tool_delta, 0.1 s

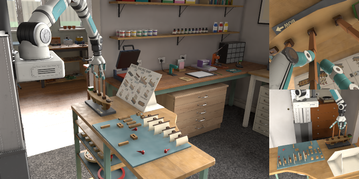R -249 455 1680, 3 100 3, 75 -4 67, 11, tips 0 -12 146, 112 -37 130, 11 15 147, -5 8 147, -112 -36 130. Base. Camera 703, 0 31 95, 100 -2 0

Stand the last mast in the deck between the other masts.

R500500501500500500497t500500501i499500500m500500500r501498499l501500500
